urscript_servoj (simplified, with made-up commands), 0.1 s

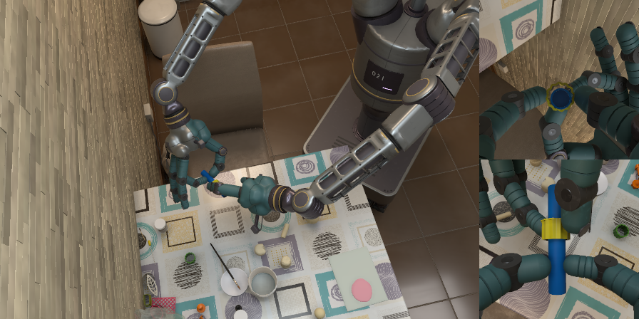R joints 26 59 14 55 10 58 -12, 928 -311 235, 27 56 -78, 95 -31 10, 13, tips 0 -24 208, 37 124 232, 0 17 211, -37 124 233. L joints 1 80 20 47 31 48 105, 936 -255 246, 12 -88 -46, 51 -34 79, 34, tips 0 34 232, 37 -131 229, 0 -28 235, -37 -130 230. Torso joints 156. Camera 1369 235 1669, -35 -31 -89, -55 83 -7
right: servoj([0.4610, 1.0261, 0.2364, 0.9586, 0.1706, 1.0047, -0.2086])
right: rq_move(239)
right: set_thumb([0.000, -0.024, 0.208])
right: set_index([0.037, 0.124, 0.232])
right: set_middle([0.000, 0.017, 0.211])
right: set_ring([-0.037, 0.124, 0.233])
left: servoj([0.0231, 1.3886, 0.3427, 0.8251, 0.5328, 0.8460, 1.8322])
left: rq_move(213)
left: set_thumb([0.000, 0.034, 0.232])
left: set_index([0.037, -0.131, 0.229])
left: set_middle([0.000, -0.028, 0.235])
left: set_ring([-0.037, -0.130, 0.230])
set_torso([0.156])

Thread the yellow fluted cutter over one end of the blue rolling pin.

right: rq_move(255)
right: set_thumb([0.000, -0.016, 0.204])
right: set_index([0.037, 0.123, 0.233])
right: set_middle([0.000, 0.004, 0.204])
right: set_ring([-0.037, 0.123, 0.233])
left: servoj([0.0263, 1.3867, 0.3433, 0.8286, 0.5332, 0.8456, 1.8294])
left: rq_move(211)
left: set_thumb([0.000, 0.035, 0.232])
left: set_index([0.037, -0.130, 0.229])
